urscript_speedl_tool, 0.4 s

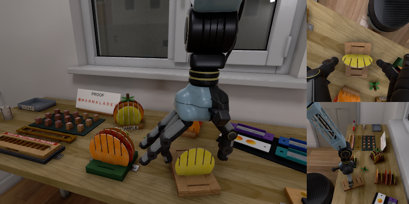R 103 260 347, 0 100 -1, -100 0 -7, 113, tips 0 -69 176, 30 125 157, 0 66 178, -30 125 157. Camera 344, 0 34 94, 100 0 0

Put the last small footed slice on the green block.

speedl(in_tool([0.000, -0.001, 0.031, 0.00, 0.00, 0.00]), a=5)
rq_move(80)
set_thumb([0.000, 0.014, -0.001])
set_index([0.000, 0.005, -0.002])
set_middle([0.000, -0.004, -0.002])
set_ring([0.000, 0.000, -0.001])
